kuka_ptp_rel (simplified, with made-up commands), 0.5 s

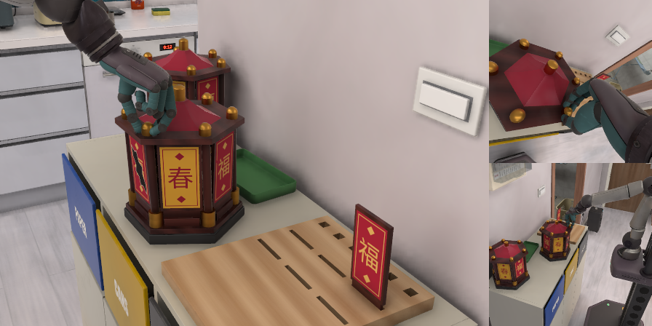R joints 22 -3 25 115 -30 39 53, 474 -25 1120, 0 0 -100, 86 -51 0, 12, tips 16 28 124, 23 55 125, 6 54 125, -10 41 59, -21 40 53. Torso joints 699. Base. Camera 155 -830 1450, 48 77 -42, 85 -52 2

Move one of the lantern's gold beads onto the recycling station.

PTP_REL {A1 -0.30, A2 0.56, A3 0.26, A4 -1.44, A5 -0.05, A6 1.13, A7 0.09}
GRIP(0.0)
SET_thumb({thumb_x 0.1, thumb_y 4.8, thumb_z -1.6})
SET_index({index_x -0.9, index_y -2.7, index_z -0.6})
SET_middle({middle_x 0.2, middle_y -1.8, middle_z -1.5})
SET_ring({ring_x -0.4, ring_y 0.8, ring_z -1.0})
SET_little({little_x -0.2, little_y 0.7, little_z -1.4})
